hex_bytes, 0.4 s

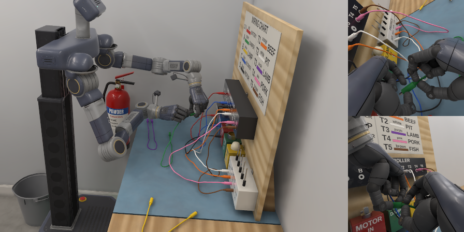R 116 621 1377, 94 33 3, 25 -64 -72, 0, tips 17 37 107, 19 53 109, 7 44 66, -10 40 59, -21 40 53. L 137 626 1390, -2 100 3, -36 -4 93, 7, tips 18 -30 106, 18 -61 107, 7 -44 63, -10 -43 56, -22 -42 51. Base. Camera 786, 3 41 91, 100 -7 0

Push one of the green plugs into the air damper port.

7F880180580680280DFFF8008008008008008008018017E18018067F17FD8067F47ED82A74B800800800E607F37FC8047FF7EF80380080486280280F8427FB80D826800800800
